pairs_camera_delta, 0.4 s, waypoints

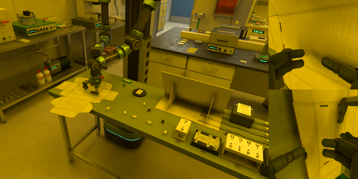R -313 -73 1467, -20 98 5, -27 0 -96, 32, tips 0 -25 127, 12 25 130, -12 25 130. L -348 13 1380, -54 60 59, 75 66 1, 32, tips 0 24 127, 12 -25 130, -12 -25 130. Base. Camera 1608, 4 -85 -52

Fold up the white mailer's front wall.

R: position x=+7 y=+4 z=+27 rotation rx=-0.2 ry=-0.8 rz=-0.4 grip=+5 thumb thumb_x=+0 thumb_y=-3 thumb_z=+3 index index_x=+0 index_y=+0 index_z=+0 middle middle_x=+0 middle_y=+0 middle_z=+0 | L: position x=+5 y=+12 z=+17 rotation rx=+1.9 ry=-0.6 rz=+0.2 grip=+24 thumb thumb_x=+0 thumb_y=+23 thumb_z=+8 index index_x=+0 index_y=+0 index_z=+0 middle middle_x=+0 middle_y=+0 middle_z=+0 | base forward=+0 left=+0 turn_left=+0.0
